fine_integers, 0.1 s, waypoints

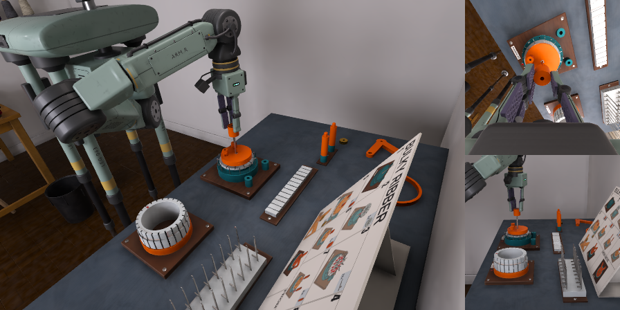R 550 73 174, -1 0 -100, 92 -39 -1, 27. Base. Camera 983 -438 516, -55 62 -55, 79 60 -11
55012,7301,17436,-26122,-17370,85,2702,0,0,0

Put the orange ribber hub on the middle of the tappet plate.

55014,7252,17057,-26123,-17371,108,1734,66,-24,9
